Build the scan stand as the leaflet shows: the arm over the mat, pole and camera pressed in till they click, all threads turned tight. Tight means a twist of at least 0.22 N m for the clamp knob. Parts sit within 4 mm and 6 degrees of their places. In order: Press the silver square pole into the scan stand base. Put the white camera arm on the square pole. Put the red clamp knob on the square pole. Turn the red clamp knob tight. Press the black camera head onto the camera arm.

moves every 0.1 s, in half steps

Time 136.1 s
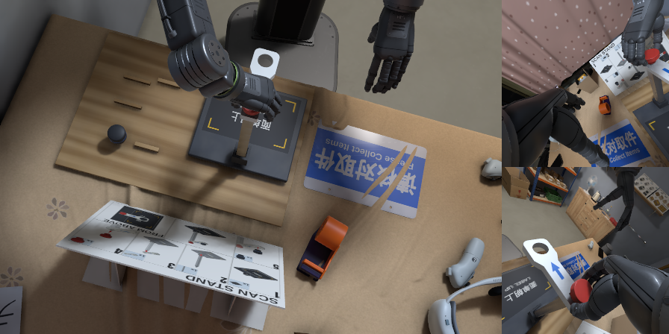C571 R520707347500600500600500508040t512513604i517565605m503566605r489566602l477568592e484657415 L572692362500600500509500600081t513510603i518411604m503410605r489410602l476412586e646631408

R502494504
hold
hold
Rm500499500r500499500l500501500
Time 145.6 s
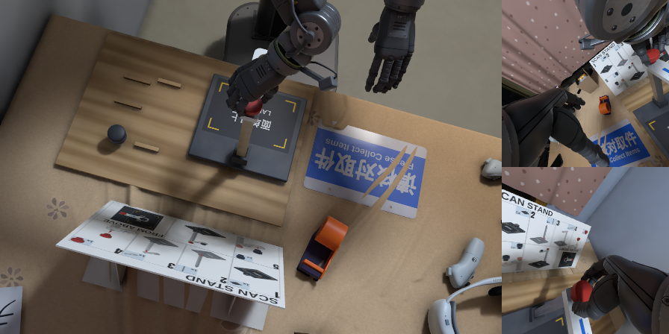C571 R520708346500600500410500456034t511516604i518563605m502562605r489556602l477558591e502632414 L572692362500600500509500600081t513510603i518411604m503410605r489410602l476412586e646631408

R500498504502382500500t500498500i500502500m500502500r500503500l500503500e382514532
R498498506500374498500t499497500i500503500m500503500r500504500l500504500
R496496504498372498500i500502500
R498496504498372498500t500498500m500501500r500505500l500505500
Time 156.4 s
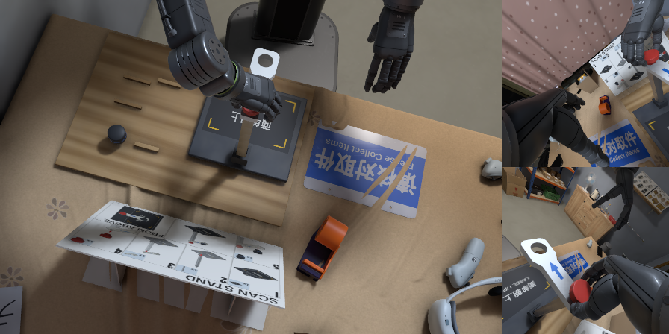C571 R520708347500600500600500502039t512513605i518565606m503566605r489566602l477567592e483659416 L572692362500600500509500600081t513510603i518411604m503410605r489410602l476412586e646631408

R502498506500516500500t500505500i500494500m500495500r500494500l499494500
R502498506500546500500t500505500i500494500m500495500l500494500e454488523
R502498506500578500500t501500500i500498500m500494500r500494500l500494500
R502498506500606500500t501500500m500494500r500494500l500495500e427460547
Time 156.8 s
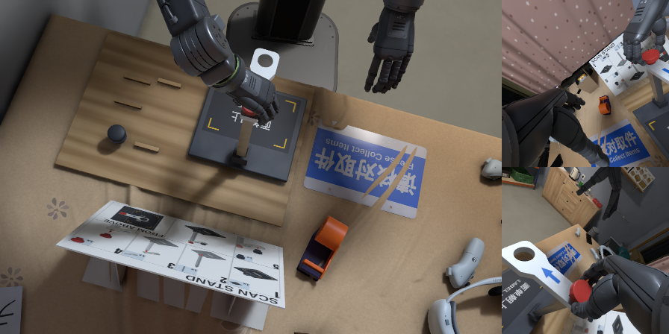C571 R520708347499600500595501470034t512514605i518561606m503560606r489559603l477560592e475657420 L572692362500600500509500600081t513510603i518411604m503410605r489410602l476412586e646631408

R502498504498618500500t501505499i499495499m500499499r500494500l500495500
R502498502498620498500t501515497i499491498m501498498e474420530
R504498502498614498500t502523494i499486496m501495497
R504496502498610498500t503525493i499485496m501493498e524422500
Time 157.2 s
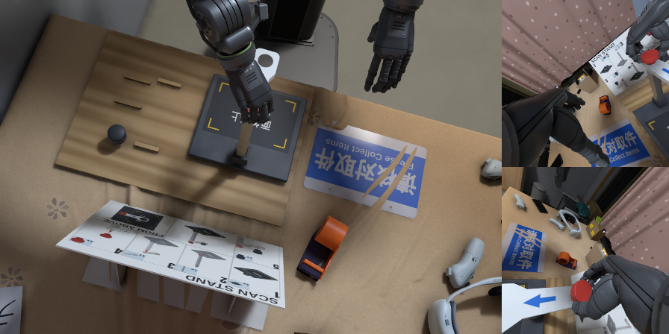C571 R521708347499600501551502414031t511517604i518560606m503561605r489554603l477556592e469643426 L572692362500600500509500600081t513510603i518411604m503410605r489410602l476412586e646631408

R504496502498610498500m500492498l500499500e526462490
R504496500498614500500
R502496498496622502500i499485496
R502496498496626502500
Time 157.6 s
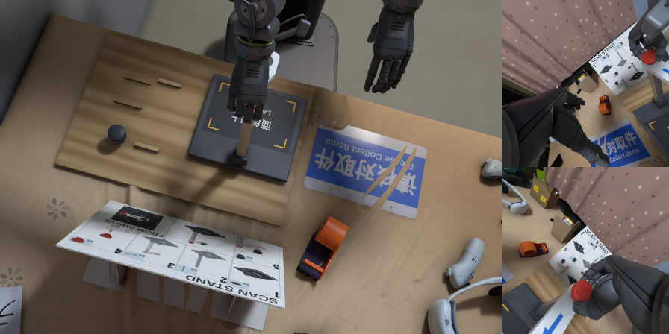C571 R521708347501600502491502400030t511517604i518560606m503561605r489554602l477555592e475637423 L572692362500600500509500600081t513510603i518411604m503410605r489410602l476412586e646631408

R500496498498630502500e595492451
R500496500500630502500e613488451
R500496500500630504500e631488454
R500496502500614504500e620496464
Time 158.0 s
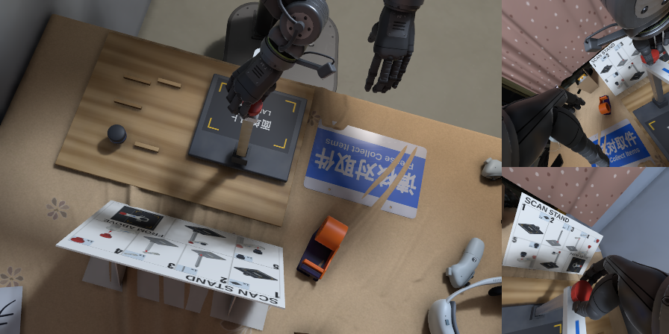C571 R520708346501600500417501445030t511517604i518560606m503560605r489554602l477555592e492635416 L572692362500600500509500600081t513510603i518411604m503410605r489410602l476412586e646631408

R500494502500572504500
R500494502500532502500
hold
hold
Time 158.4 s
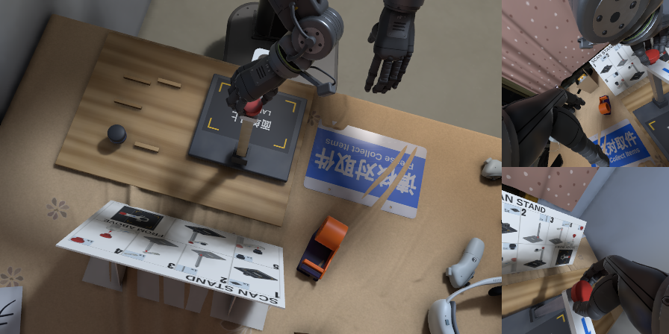C571 R520708346500600500406500465030t510517604i518560606m503561605r489554602l477555592e502635413 L572692362500600500509500600081t513510603i518411604m503410605r489410602l476412586e646631408

hold
R502496504500490500500t503514497i499491498m500495499
R502496504500474500500t500502500i500498500m500499500
R500496504500440500500t500499500i500501500m500501500r500501500l500501500
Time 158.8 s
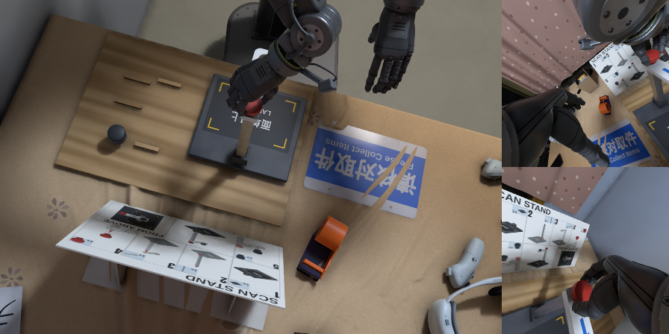C571 R520708346500600500411500455033t511516604i518561606m502561606r489554602l477555592e500634414 L572692362500600500509500600081t513510603i518411604m503410605r489410602l476412586e646631408

R500498504500410500500t499499500i500501500m500502500r500502500l500502500
R500498506500390500500t499499500i500502500m500502500r500503500l500503500e402504533
R500500506500384500500t499498500i500503500m500502500r500503500l500503500
R496498504500382498500t500496500i500504500m501503500r500507500l500508500
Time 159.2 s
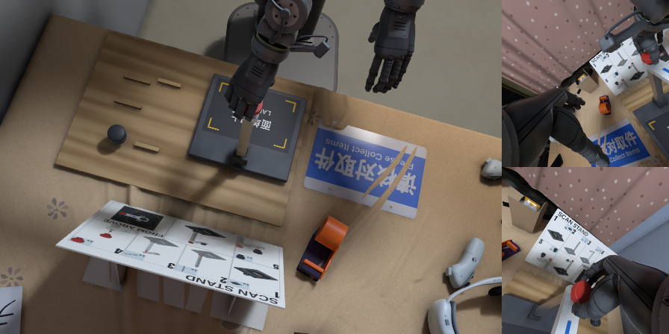C571 R521708346499600501449500414036t510514604i518563606m502564606r489557603l477558592e485633419 L572692362500600500509500600081t513510603i518411604m503410605r489410602l476412586e646631408

R498500504500380498500t501498500r500510500l500509500
R500500504500380498500t502500500i500501500l500507500
R500500504500382498500r500504500
R498498502498386498500
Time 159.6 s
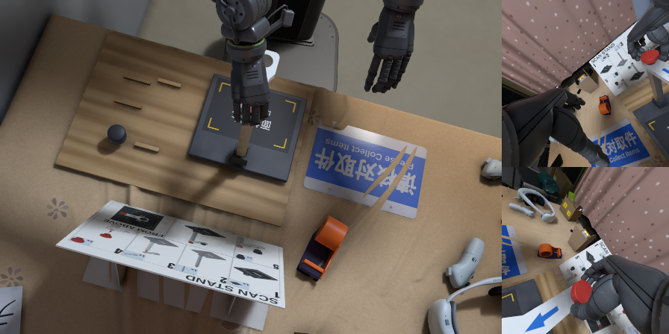C571 R520708347499600502530502405040t512513604i518566606m503566606r489566603l477567592e472638425 L572692362500600500509500600081t513510603i518411604m503410605r489410602l476412586e646631408

R498498500498390498500m500500499l500501500e472568506
R498498500500388498500
R500498502500384496500
R502498504500380496500t501500500e545574461
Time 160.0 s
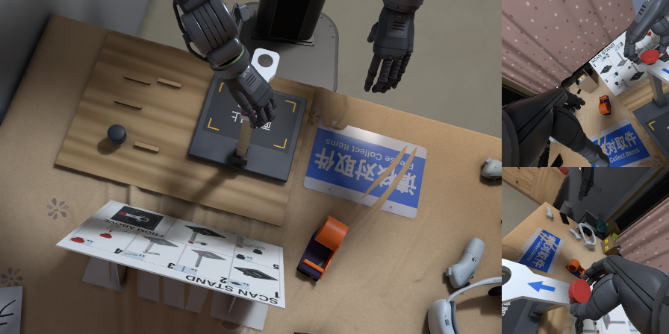C571 R520708346498600500584502447040t512513604i518566606m503566605r489566603l477568592e469651425 L572692362500600500509500600081t513510603i518411604m503410605r489410602l476412586e646631408

R502500506500382494500
R506500506500414496500
R506500508502454496500
hold
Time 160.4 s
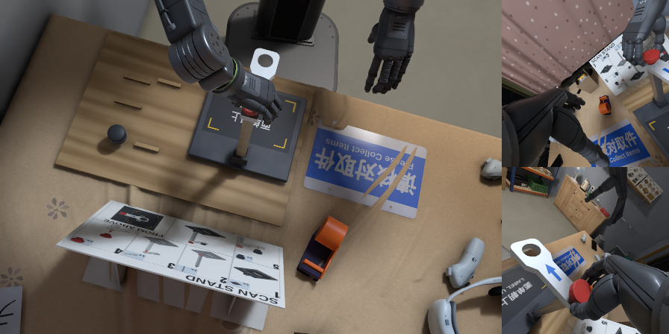C571 R520708347500600500600500490040t513513604i518566606m503566605r489566603l477568592e478658418 L572692361500600500509500600081t513510603i518411604m503410605r489410602l476412586e646631408

hold
R500498504
hold
Rt500502500i500497499m500499500r500498500l500498500
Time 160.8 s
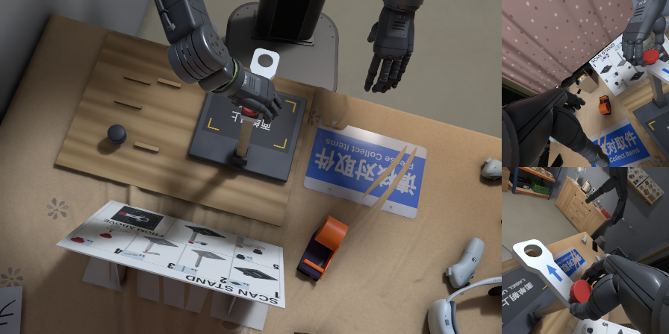C571 R520708347500600500600500492040t513513604i518565606m503566605r489566603l477568592e479658418 L572692362500600500509500600081t513510603i518411604m503410605r489410602l476412586e646631408

R502498502500506500500t500505500i500494499m500496500r500494500l500495500
R502498504500512500500i500494500l500495500
R502498504500540502500t500499500m500496500r500494499l500495500e466486520
R502498506500572502500t500499500i500501500m500496500r500494500l500495500
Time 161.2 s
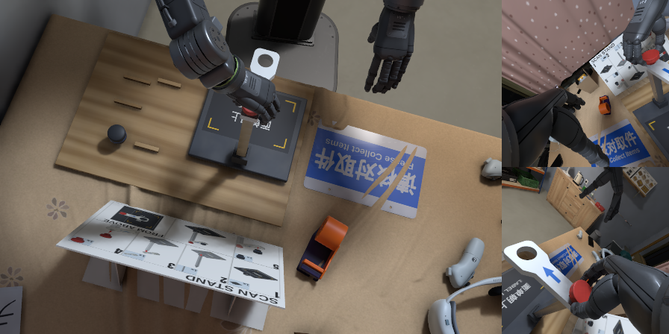C571 R520708347499600501597501477035t512514605i518561606m503561605r489559602l477561592e477657419 L572692362500600500509500600081t513510603i518411604m503410605r489410602l476412586e646631408

R502498504498600502500m500496501r500494500l500495500e441456541
R502498504498614500500t500502499i499497499m500501500r500497500l500496500e460434533
R502498502498616498500t501512498i499491499m500498499
R504498502498612498500t502521496i499488498m500495498
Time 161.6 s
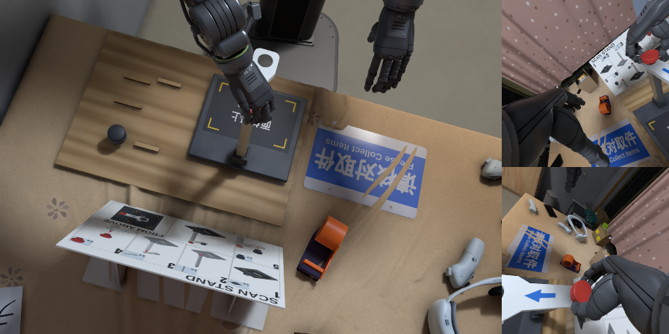C571 R520708347499600501560502420032t512516604i518560605m503561605r489555602l477557592e468646426 L572692362500600500509500600081t513510603i518411604m503410605r489410602l476412586e646631408

R504498502498610498500t502524494i499486497m500493498e524440496
R502498502498618498500e532470484
R502498498498626500500t504523494i500484496m501491498r500498500l500498500
R502496496496630502500
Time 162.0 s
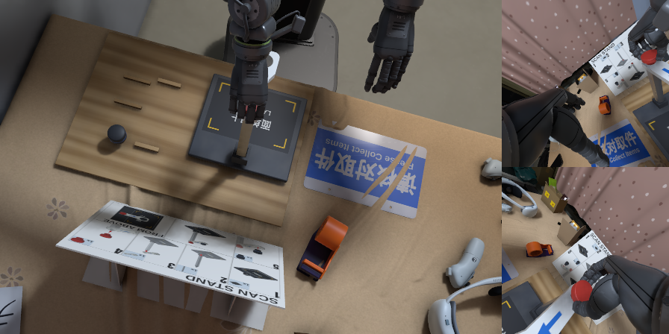C571 R521708347501600502491502400030t511517604i518560606m503561605r489554602l477556592e473638424 L572692362500600500509500600081t513510603i518411604m503410605r489410602l476412586e646631408

R502496498496630502500r500499500e589492451
R500496500498630502500e603494449
R500498500500632502500e621492452
R500498502502632504500e635494458
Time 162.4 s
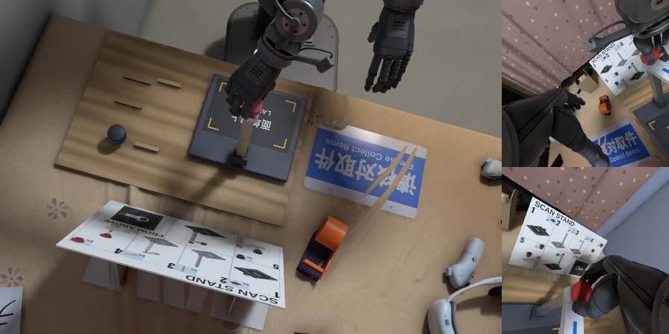C571 R520708346501600500421501438030t511516604i519559606m504560606r489553602l477555592e489636416 L572692362500600500509500600081t513510603i518411604m503410605r489410602l476412586e646631408

R500498504500614504500t505524493i498486496e636490468
R502496502500572502500
hold
hold
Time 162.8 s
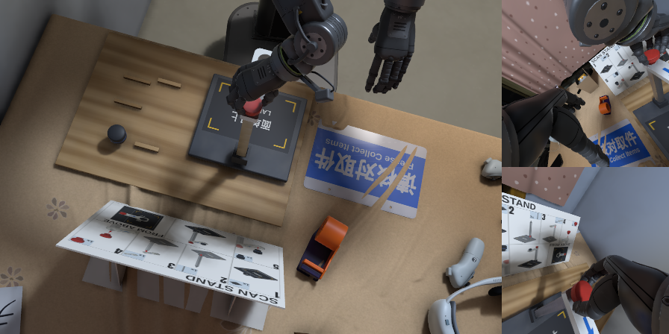C571 R520708346500600500403500475030t510517604i518559606m504561606r489553602l477555592e506634413 L572692362500600500509500600081t513510603i518411604m503410605r489410602l476412586e646631408

Rt507523494i499485496m500491497
hold
R502496504500496502500t504515497i499491498m500495498
R502498504500486500500t500503500i500498500m500499500
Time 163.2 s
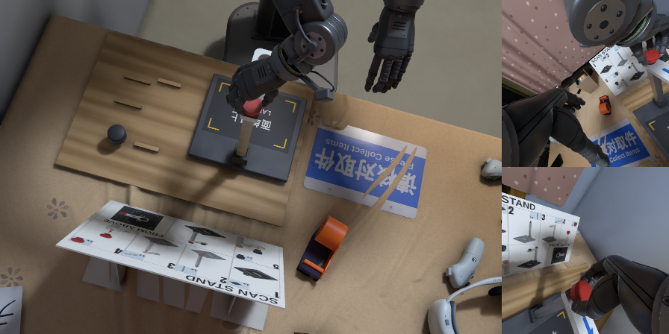C571 R520708346500600500404500474031t512516604i518560606m503561606r489553602l477555592e506634413 L572692362500600500509500600081t513510603i518411604m503410605r489410602l476412586e646631408

R502498504500464500500t499499500i500501500m501501500r500501500l500501500e482482508
R500498504502428500500t499499500i500501500m501502500r500502500l500502500e446480517
R500500506502396500500t499498500i500502500m501502500r500503500l500503500e408488527
R500500506502378498500i500502500m500503500r500503500l500503500e372522532
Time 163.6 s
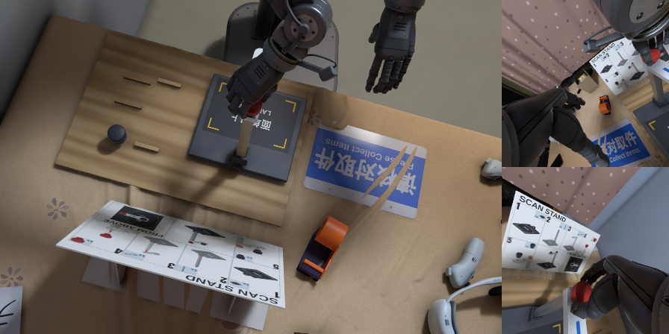C571 R520708346499600500426500433036t511514605i518562606m504563606r489556602l477557592e498631416 L573692362500600500509500600081t513510603i518411604m503410605r489410602l476412586e646631408

R500498506500372498500t500497500i500505500m500504500r500508500l500508500e363546538
R498498504500372498500t501498500i500503500m500502500r500510500l500510500
R498498504498374498500t501500499i500502499m500501499
R500498504500376498500t501501499
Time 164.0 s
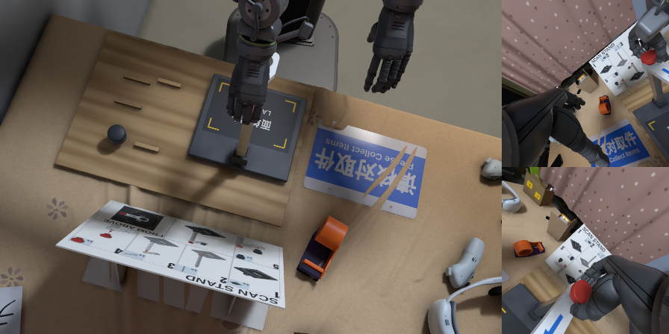C571 R520708347499600501496501400040t512513604i518565605m504566605r489566602l477567592e476637423 L572692362500600500509500600081t513510603i518411604m503410605r489410602l476412586e646631408

R500498502500380498500t501501500r500501500
R498498500498384498500e464550514
R498498500498388496500
R498498500498384496500
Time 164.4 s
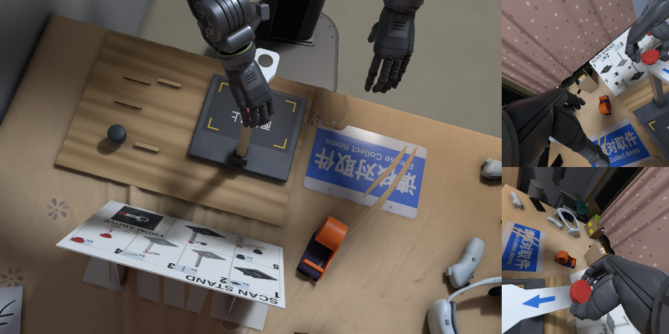C571 R520708347498600501563502422040t513513604i518566605m504566605r489566602l477567592e468645426 L572692362500600500509500600081t513510603i518411604m503410605r489410602l476412586e646631408

R500498502500378496500m500499500e528580468
R502498504500372496500
R504498506500374496500
R506498508500406494500
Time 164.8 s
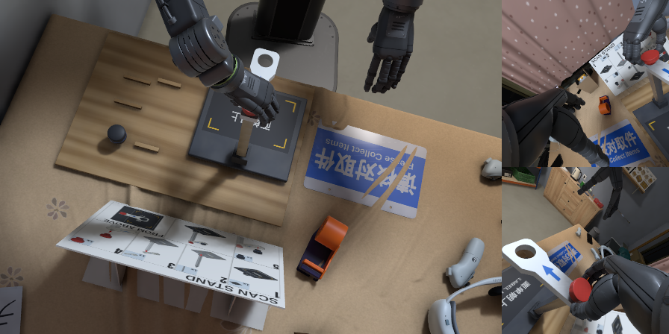C571 R520708346499600499599501487040t513513604i518566605m504565605r489566602l477567592e476657420 L572692362500600500509500600081t513510603i518411604m503410605r489410602l476412586e646631408

R506498508502450496500
hold
hold
R500498504500500500500
